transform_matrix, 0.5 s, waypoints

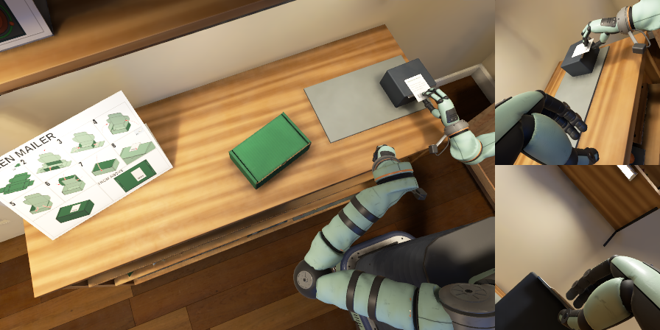R 570 -119 904, 86 4 -50, 50 2 87, 12, tips 13 27 105, 18 52 105, 3 51 106. L 406 161 977, 0 0 -100, -82 57 0, 22, tips 13 -22 104, 18 -57 105, 3 -57 105. Base. Camera 248 569 1826, 32 -9 -94, -34 -94 -3
right matrix: -0.041 0.501 0.865 0.570 0.999 0.021 0.036 -0.119 0.000 0.865 -0.501 0.904; gripper: 0.012; thumb: 0.013 0.027 0.105; index: 0.018 0.052 0.105; middle: 0.003 0.051 0.106
left matrix: -0.571 -0.821 0.003 0.406 -0.821 0.571 0.001 0.161 -0.003 -0.002 -1.000 0.977; gripper: 0.022; thumb: 0.013 -0.022 0.104; index: 0.018 -0.057 0.105; middle: 0.003 -0.057 0.105
base: 0.000 0.000 0.000

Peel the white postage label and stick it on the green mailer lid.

right matrix: -0.041 0.502 0.864 0.569 0.999 0.022 0.035 -0.120 -0.001 0.865 -0.502 0.905; gripper: 0.000; thumb: 0.013 0.034 0.105; index: 0.018 0.043 0.106; middle: 0.003 0.043 0.106
left matrix: -0.571 -0.821 0.002 0.406 -0.821 0.571 0.001 0.161 -0.002 -0.001 -1.000 0.977; index: 0.018 -0.056 0.105; middle: 0.003 -0.056 0.105
